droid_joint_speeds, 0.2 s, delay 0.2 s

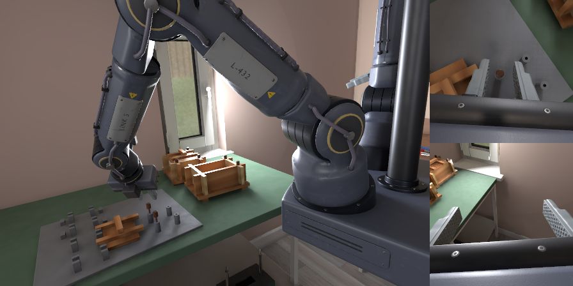R joints 89 -17 -8 128 62 91 40, 233 -408 344, 91 21 -36, 25 -96 8, 110. L joints 65 34 28 101 15 34 78, 456 399 94, 45 -43 -78, -69 -73 0, 31. Torso joints 500. Base. Camera -144 626 376, 75 -61 -24, -64 -76 -8

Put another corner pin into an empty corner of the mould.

[0.00, 0.00, 0.00, 0.00, 0.00, 0.00, 0.00, 0.00, 0.00, 0.08, -0.01, -0.01, 0.00, -0.06, -0.05, 0.72, 0.000, 0.000, 0.000, 0.00]
